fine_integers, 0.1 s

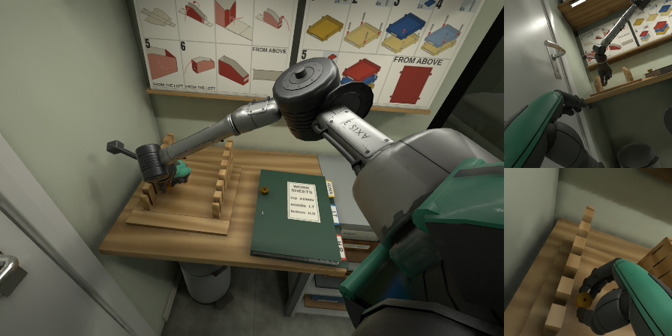R 621 -166 871, 23 17 -96, 59 -80 0, 17, tips 14 31 124, 24 63 126, 6 62 125, -10 41 57, -22 41 52. L 218 199 780, 44 -68 -59, -62 25 -75, 96, tips 15 12 123, 21 -106 124, 4 -106 125, -13 -107 122, -28 -104 102. Base. Head -38 36. Camera 104 -53 1353, 59 -49 -64, -61 -79 5
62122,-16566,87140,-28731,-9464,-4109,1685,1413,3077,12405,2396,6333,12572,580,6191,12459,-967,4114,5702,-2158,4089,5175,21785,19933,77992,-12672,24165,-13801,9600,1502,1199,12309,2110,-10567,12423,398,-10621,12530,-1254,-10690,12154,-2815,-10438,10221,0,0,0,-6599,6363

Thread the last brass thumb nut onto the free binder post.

62129,-16553,87095,-28732,-9460,-4092,153,1617,4614,11914,2287,5326,12268,558,5606,12196,-971,4180,5579,-2111,4063,5228,21798,19939,77984,-12674,24166,-13800,9600,1499,1195,12309,2112,-10563,12425,397,-10617,12531,-1257,-10692,12154,-2817,-10435,10223,4,0,2,-6588,6363
